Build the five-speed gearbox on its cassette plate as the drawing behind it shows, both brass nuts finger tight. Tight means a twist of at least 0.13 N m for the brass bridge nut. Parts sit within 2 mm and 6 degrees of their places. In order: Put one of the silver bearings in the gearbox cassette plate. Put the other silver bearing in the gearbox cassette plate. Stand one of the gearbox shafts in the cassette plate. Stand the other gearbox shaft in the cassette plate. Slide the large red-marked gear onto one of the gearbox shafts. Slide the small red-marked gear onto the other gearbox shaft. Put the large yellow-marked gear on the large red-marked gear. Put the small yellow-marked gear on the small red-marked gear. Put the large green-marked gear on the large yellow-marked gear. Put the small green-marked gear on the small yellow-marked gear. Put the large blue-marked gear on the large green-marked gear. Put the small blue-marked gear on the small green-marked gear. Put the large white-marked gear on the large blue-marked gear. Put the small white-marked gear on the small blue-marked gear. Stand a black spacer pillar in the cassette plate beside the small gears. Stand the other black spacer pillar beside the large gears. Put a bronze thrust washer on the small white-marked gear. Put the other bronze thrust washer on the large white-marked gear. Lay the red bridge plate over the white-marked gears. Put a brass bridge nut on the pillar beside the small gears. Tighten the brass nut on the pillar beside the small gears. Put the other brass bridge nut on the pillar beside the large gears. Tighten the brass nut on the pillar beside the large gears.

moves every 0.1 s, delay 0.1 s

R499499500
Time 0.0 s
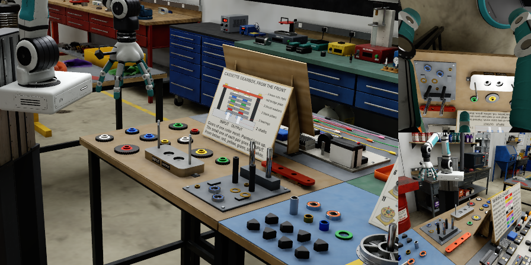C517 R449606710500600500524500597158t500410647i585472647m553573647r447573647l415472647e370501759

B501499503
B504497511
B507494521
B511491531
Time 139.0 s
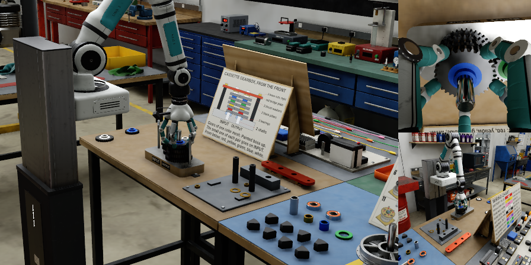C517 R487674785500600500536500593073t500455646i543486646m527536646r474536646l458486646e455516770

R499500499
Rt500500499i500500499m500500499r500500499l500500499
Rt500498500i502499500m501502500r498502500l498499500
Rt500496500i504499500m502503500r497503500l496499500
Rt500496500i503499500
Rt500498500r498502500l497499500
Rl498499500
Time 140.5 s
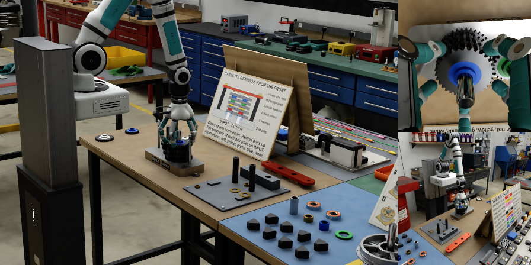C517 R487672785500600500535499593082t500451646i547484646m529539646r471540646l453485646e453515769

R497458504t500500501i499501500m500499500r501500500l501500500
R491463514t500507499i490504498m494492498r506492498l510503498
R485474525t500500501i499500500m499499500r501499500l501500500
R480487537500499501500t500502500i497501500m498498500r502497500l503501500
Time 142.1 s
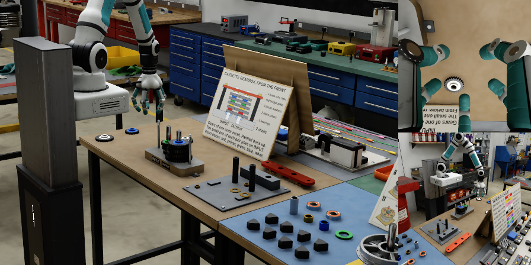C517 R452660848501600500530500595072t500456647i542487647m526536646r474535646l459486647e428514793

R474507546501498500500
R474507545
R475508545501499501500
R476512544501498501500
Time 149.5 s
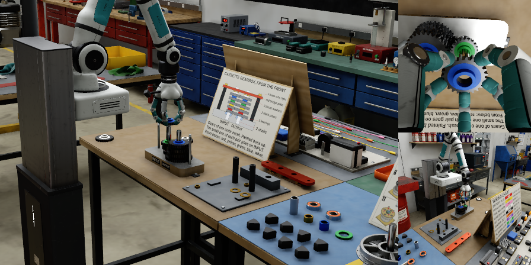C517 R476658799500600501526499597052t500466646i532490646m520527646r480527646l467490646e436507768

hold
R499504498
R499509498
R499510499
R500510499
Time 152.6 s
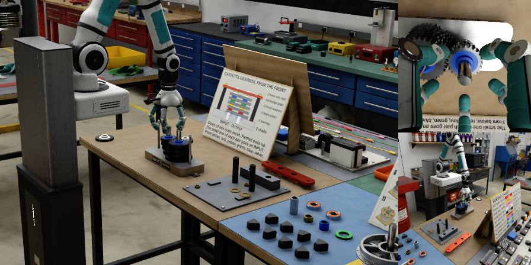C517 R476662800500600501526499597076t500454646i544486646m527537647r473537646l454485647e439508771

R479477520
R470492529499501500500t500499500
R464503534500502501500
R460509534500502501500
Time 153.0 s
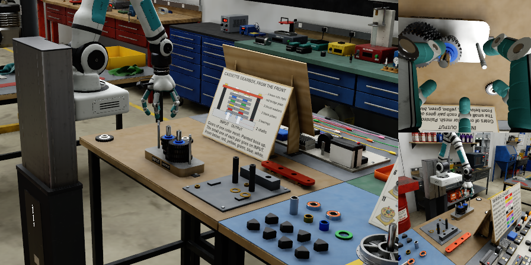C517 R467652808501600500526500596086t500449646i548484647m530541646r470542646l451484646e427504767

R459511533
R459513533501501501500
R459513533501502501500
R460513534501502501500
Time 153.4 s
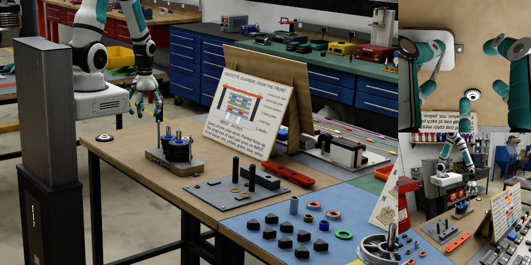C517 R449657823500600499529500596087t500449647i548484647m530542646r470542646l451484646e424506777

R460513534501502501500
R460513535
R460512535501501500500
R460512535501502501500
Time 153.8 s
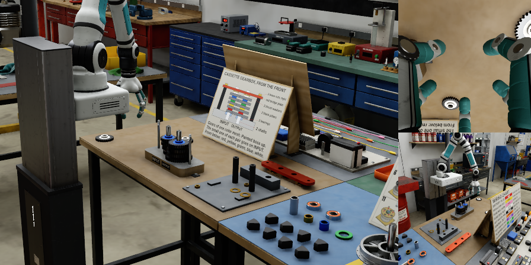C517 R432662839500600499531500595087t500449647i548484647m530542646r470542646l451484646e419511790

R460513534501502501500
R461516534
R463520532501501501500
R469527527
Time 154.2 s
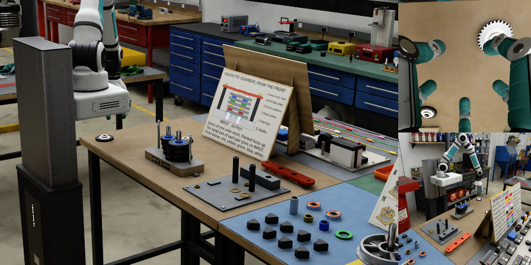C517 R414669854501600499533500594087t500449647i548484647m530542646r470542646l451484646e412518802

R476532521501501501500
R486528511
R495519504
R499510500
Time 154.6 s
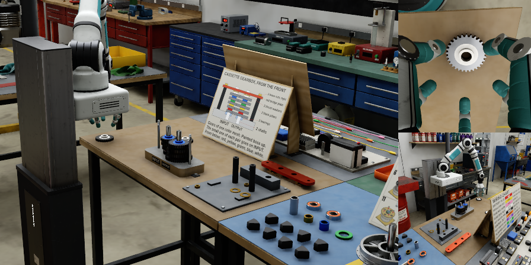C517 R403681864500600499535500594087t500449647i548484647m530542646r470542646l451484646e406529814

R500505499
R500502499
hold
hold
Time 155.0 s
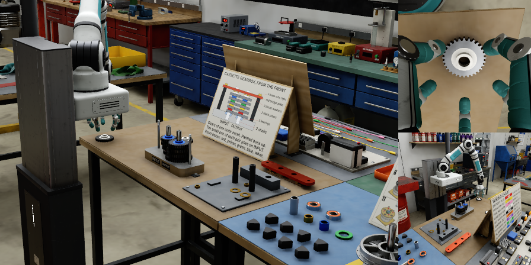C517 R403684864500600500535500594087t500449647i548484647m530542646r470542646l451484646e406531816

R500507498
R500516498
R501522498
R501523499
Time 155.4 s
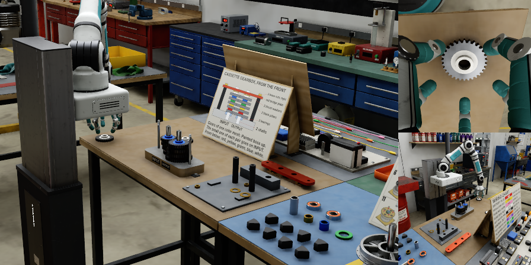C517 R403688864500600500535500594087t500449647i548484647m530542646r470542646l451484646e406534818

R500520498
R500514498
R500506499
R500501499
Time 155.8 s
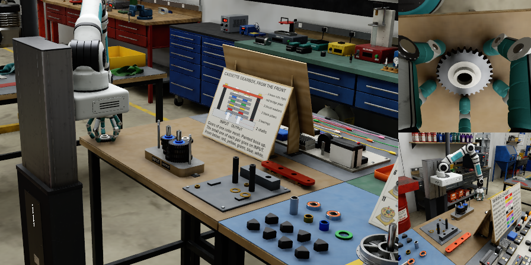C517 R403697864500600500535500594087t500449647i548484647m530542646r470542646l451484646e406540823

Ri501500500
hold
Rt500502500i499501500m499499500r501499500l501501500
Rt500505500i496502500m497496500r502496500l504502500
Rt500505500
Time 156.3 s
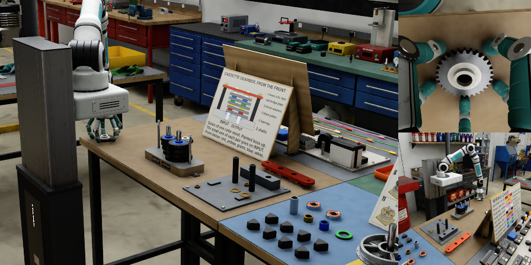C517 R403697864500600500535500594085t500450647i548484646m530541646r470541646l451484646e405540823

Rt500505500i495502500m497496500r503496500
Rt500505500i495502500m497496500r503497500l504502500
Rt500505500m497496500r503497500l504501500
Rt500501500i495502500m497496500r503496500l504501500
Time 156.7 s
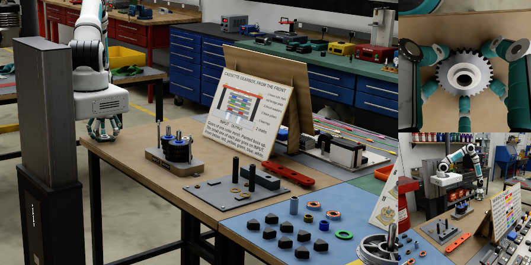C517 R403697864500600500535500594075t500455647i545485647m526537646r473538646l454485646e405540823

Ri495502500m497496500l504501500
Ri495502500m501500500r502496500l504501500
Ri500501500m501501500r500499500l504502500
Ri501500500r500501500l504501500
Rt500507498i491503498m494492498r505494498l507502499
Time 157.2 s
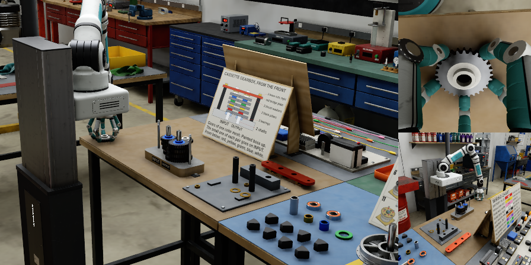C517 R403697864500600500535500594072t500455647i542486647m526535647r475535646l458486646e406540823

Rt500518494i477507492m485480492r513481492l521507493
Rt500527489i464511483m478470484r521471484l533511485
Rt500528489i463512482m478469482r522469483l535512483
Rr522470483
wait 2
R500491498i464511483
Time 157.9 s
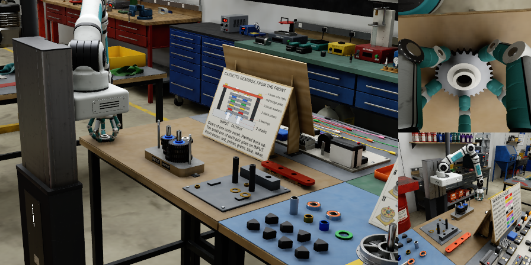C517 R403697864500600500535500594066t500458646i540487646m524533646r476533646l460487646e405541823

R500479498
R501465498
R503455496
R510453489
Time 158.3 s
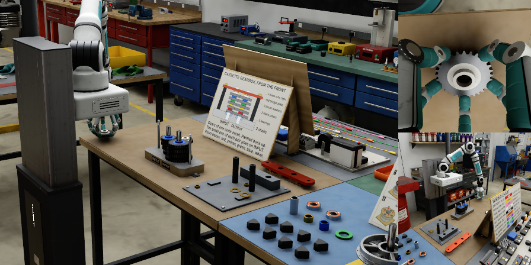C517 R403689864500600500535500594066t500458646i540487646m524533646r476533646l460487646e406534819

R519458481
R528468473
R533476468
R536482465
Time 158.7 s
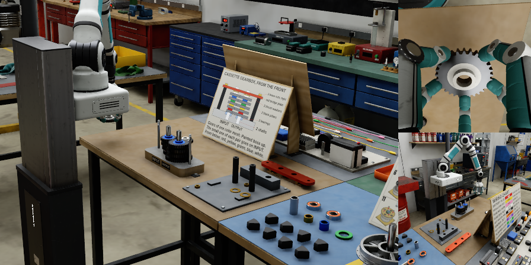C517 R411672856499600501535500594066t500458646i540487646m524533646r476533646l460487646e411520805

R537485464
R537486464
R537486464
R537486464499501499500
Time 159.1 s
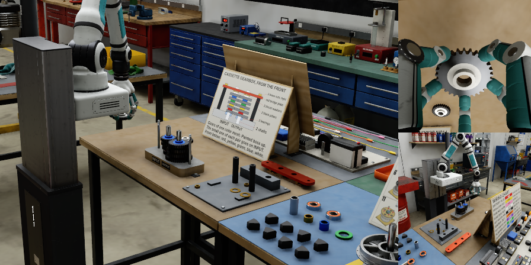C517 R427665841499600501535500594066t500458646i540487646m524533646r476533646l460487646e418513793

R537486464
R539486465
R540486467
R541486469i464510483m478471483r521469483l535510484
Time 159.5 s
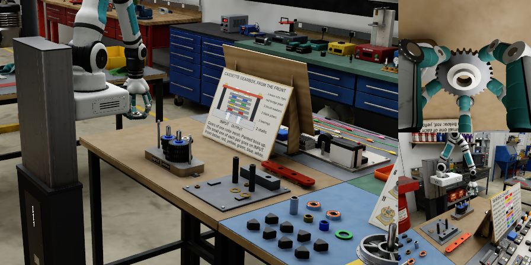C517 R444660826499600500535500594066t500458646i540487646m524533646r476533646l460487646e424508781

R542486470
R542487469
R540487466
R537486463
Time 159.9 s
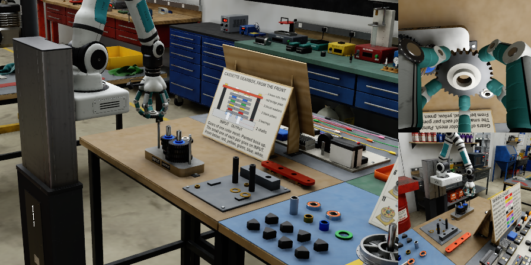C517 R462654812499600500535500593066t500458646i539487646m524533646r476533646l460487646e428505771

R534487461
R532490460
R530494460
R527505467
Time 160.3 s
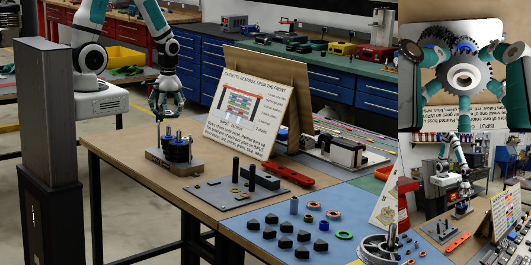C517 R477650796499600500535500594066t500458646i539487646m524533646r476533646l460487646e429504762

R522515477
R514518487
R507514495
R502509498
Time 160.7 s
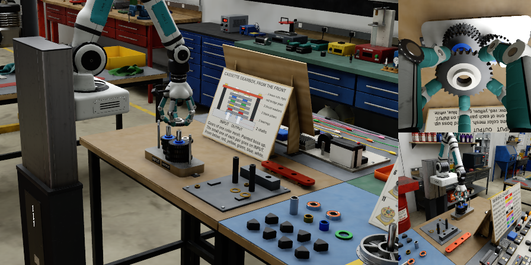C517 R486655785499600500536500593066t500458646i539487646m524533646r476533646l460487646e437506762

R500504499
R499501499
hold
hold
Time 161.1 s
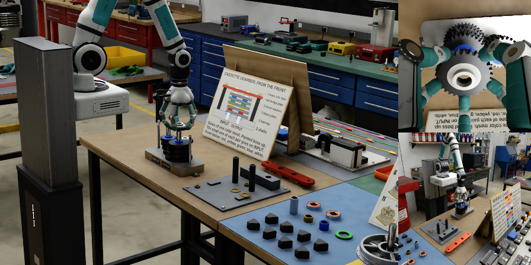C517 R487658785500600500535500594066t500458646i539487646m524533646r476533646l460487646e440507763

hold
R499503499
R499507499
R499509499
